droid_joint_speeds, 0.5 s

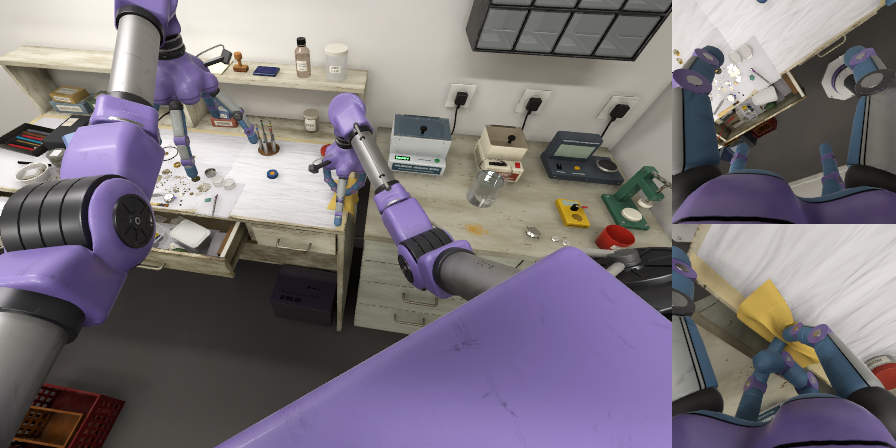R joints 35 12 74 65 -140 86, 662 -362 17, 0 1 -100, 81 -59 0, 92, tips 0 -138 164, 10 0 177, 0 -26 114, -9 0 177. L joints 78 -24 32 52 -144 143, 737 -32 272, 0 0 -100, -43 -90 0, 195, tips 0 110 179, 110 0 179, 0 -110 179, -110 0 179. Camera 88 -35 674, 56 -29 -78, -46 -89 0

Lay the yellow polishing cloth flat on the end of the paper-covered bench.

[0.01, -0.01, -0.01, -0.03, 0.00, 0.00, 0.53, 0.000, 0.000, 0.000, 0.000, 0.000, 0.000, 0.000, 0.000, 0.000, 0.000, 0.000, 0.000, 0.00, 0.00, 0.00, 0.00, 0.00, 0.00, 0.00, 0.000, 0.000, 0.000, 0.000, 0.000, 0.000, 0.000, 0.000, 0.000, 0.000, 0.000, 0.000]
